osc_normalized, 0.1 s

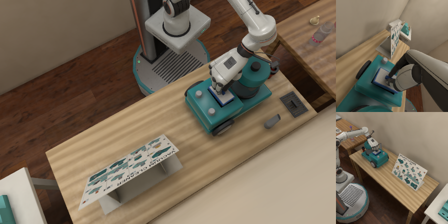R 566 -251 218, 5 -5 -100, -27 -96 3, 0, tips 21 52 177, 23 79 179, 9 64 89, -14 61 79, -31 59 73. Base. Camera 715 -697 1133, -26 22 -94, 73 69 -4

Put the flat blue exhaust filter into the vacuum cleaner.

[0.001, 0.002, -0.003, 0.024, 0.014, -0.021, 1.00, 0.000, 0.000, 0.000, 0.000, 0.000, 0.000, 0.000, 0.000, 0.000, 0.000, 0.000, 0.000, 0.000, 0.000, 0.000, 0.000, 0.000, 0.000]
